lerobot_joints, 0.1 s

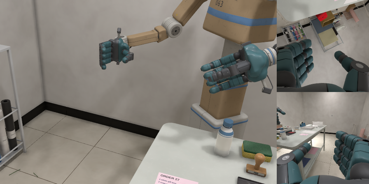R joints 27 12 56 108 -61 -9, 670 -69 164, 48 88 1, 88 -48 -1, 76, tips 0 -53 181, 43 49 184, 14 49 184, -14 49 184, -43 49 184. L joints -28 88 113 -13 4 -29, 504 455 265, 85 -33 -42, 51 75 43, 69, tips 0 51 180, 43 -44 183, 14 -44 183, -14 -44 183, -43 -44 183. Torso joints 708. Camera 1120 1140 638, -39 -80 -45, -91 41 5
{"right_j1.pos": 27.1, "right_j2.pos": 12.2, "right_j3.pos": 55.7, "right_j4.pos": 107.7, "right_j5.pos": -61.0, "right_j6.pos": -8.8, "right_grip.pos": 49, "right_thumb_x.pos": 0.0, "right_thumb_y.pos": -52.6, "right_thumb_z.pos": 180.8, "right_index_x.pos": 42.7, "right_index_y.pos": 49.2, "right_index_z.pos": 183.6, "right_middle_x.pos": 14.2, "right_middle_y.pos": 49.2, "right_middle_z.pos": 183.6, "right_ring_x.pos": -14.2, "right_ring_y.pos": 49.2, "right_ring_z.pos": 183.6, "right_little_x.pos": -42.7, "right_little_y.pos": 49.2, "right_little_z.pos": 183.6, "left_j1.pos": -28.1, "left_j2.pos": 88.0, "left_j3.pos": 113.2, "left_j4.pos": -12.7, "left_j5.pos": 4.1, "left_j6.pos": -29.1, "left_grip.pos": 44, "left_thumb_x.pos": 0.0, "left_thumb_y.pos": 50.8, "left_thumb_z.pos": 180.5, "left_index_x.pos": 42.7, "left_index_y.pos": -44.2, "left_index_z.pos": 183.2, "left_middle_x.pos": 14.2, "left_middle_y.pos": -44.2, "left_middle_z.pos": 183.2, "left_ring_x.pos": -14.2, "left_ring_y.pos": -44.2, "left_ring_z.pos": 183.2, "left_little_x.pos": -42.7, "left_little_y.pos": -44.2, "left_little_z.pos": 183.2, "t1.pos": 708.4}

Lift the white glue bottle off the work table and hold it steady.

{"right_j1.pos": 29.0, "right_j2.pos": 9.7, "right_j3.pos": 53.2, "right_j4.pos": 106.2, "right_j5.pos": -60.7, "right_j6.pos": -10.0, "right_grip.pos": 50, "right_thumb_x.pos": 0.0, "right_thumb_y.pos": -53.1, "right_thumb_z.pos": 180.8, "right_index_x.pos": 42.7, "right_index_y.pos": 50.3, "right_index_z.pos": 183.6, "right_middle_x.pos": 14.2, "right_middle_y.pos": 50.3, "right_middle_z.pos": 183.6, "right_ring_x.pos": -14.2, "right_ring_y.pos": 50.3, "right_ring_z.pos": 183.6, "right_little_x.pos": -42.7, "right_little_y.pos": 50.3, "right_little_z.pos": 183.6, "left_j1.pos": -29.0, "left_j2.pos": 87.9, "left_j3.pos": 117.1, "left_j4.pos": -4.7, "left_j5.pos": -5.3, "left_j6.pos": -29.8, "left_grip.pos": 45, "left_thumb_x.pos": 0.0, "left_thumb_y.pos": 49.8, "left_thumb_z.pos": 180.5, "left_index_x.pos": 42.7, "left_index_y.pos": -46.2, "left_index_z.pos": 183.2, "left_middle_x.pos": 14.2, "left_middle_y.pos": -46.2, "left_middle_z.pos": 183.2, "left_ring_x.pos": -14.2, "left_ring_y.pos": -46.2, "left_ring_z.pos": 183.2, "left_little_x.pos": -42.7, "left_little_y.pos": -46.2, "left_little_z.pos": 183.2, "t1.pos": 708.4}
